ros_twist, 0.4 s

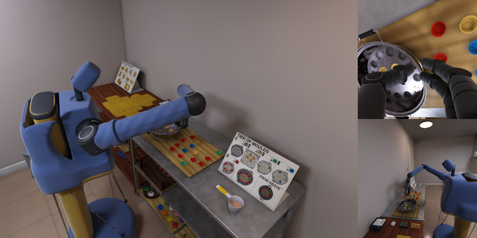R 747 38 141, 3 25 -97, -16 -96 -25, 11, tips 0 -18 177, 15 16 178, -15 15 178. Base. Camera 60 -1252 1093, 39 76 -52, 90 -44 2

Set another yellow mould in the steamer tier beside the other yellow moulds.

twist: {linear: {x: 0.093, y: -0.198, z: -0.026}, angular: {x: -0.01, y: -0.01, z: 0.30}}
gripper: {position: 0.011}
thumb: {thumb_x: 0.000, thumb_y: 0.000, thumb_z: 0.000}
index: {index_x: 0.000, index_y: 0.000, index_z: 0.000}
middle: {middle_x: 0.000, middle_y: 0.000, middle_z: 0.000}
cmd_vel: {linear: {x: 0.000, y: 0.000}, angular: {z: 0.000}}
